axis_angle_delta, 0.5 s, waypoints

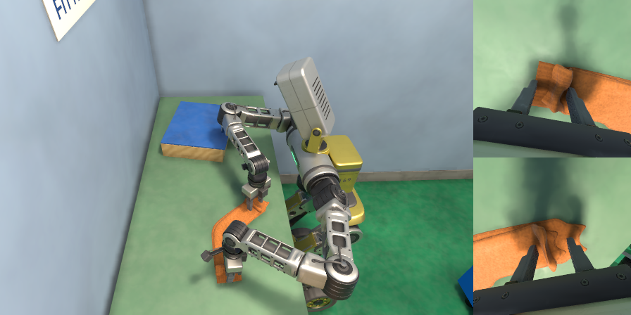R 267 71 820, 0 0 -100, -81 -58 0, 50. L 401 338 820, 11 -1 -99, 2 -100 1, 50. Base. Camera 453 848 1794, -10 -73 -68, -99 13 1

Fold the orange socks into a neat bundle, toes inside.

right position: 0.0 0.0 -0.7; rotation: -0.21 -0.06 0.98 0.1
left position: 0.0 0.0 -0.7; rotation: 0.10 -0.06 -0.99 0.5
base: 0.0 0.0 0.0
